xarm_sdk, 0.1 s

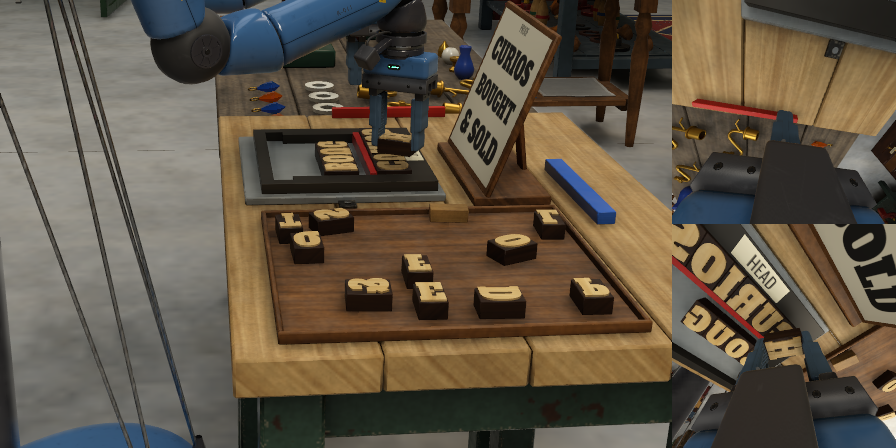R 496 -87 75, 1 -1 -100, 79 -61 1, 49. L 520 250 82, 0 0 -100, -99 13 0, 0. Base. Camera 39 -1546 536, 23 90 -36, 97 -24 2
right.set_servo_cartesian([495.7, -86.7, 75.0, 179.4, 0.3, 52.3])
right.set_gripper_position(441)
left.set_servo_cartesian([520.1, 250.3, 81.6, -180.0, -0.2, -97.3])
left.set_gripper_position(0)
base.move(0.0, 0.0, 0.0)

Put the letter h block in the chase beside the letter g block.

right.set_servo_cartesian([473.5, -32.6, 74.7, 180.0, -0.1, 63.3])
right.set_gripper_position(352)
left.set_servo_cartesian([520.0, 250.2, 81.7, -180.0, -0.2, -97.3])
base.move(0.1, -0.1, 0.0)
